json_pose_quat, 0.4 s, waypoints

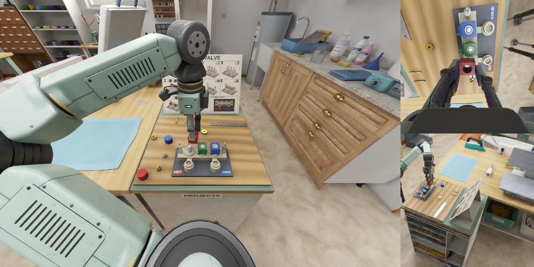R 567 23 141, 1 0 -100, -99 11 -1, 33. Base. Head 0 43. Camera 239 0 435, 73 0 -68, 0 -100 0
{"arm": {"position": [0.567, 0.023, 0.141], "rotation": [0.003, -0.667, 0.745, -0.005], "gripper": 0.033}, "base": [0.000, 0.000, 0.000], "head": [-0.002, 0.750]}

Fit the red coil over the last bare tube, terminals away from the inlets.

{"arm": {"position": [0.557, 0.039, 0.129], "rotation": [0.003, -0.705, 0.709, 0.001], "gripper": 0.000}, "head": [-0.003, 0.750]}
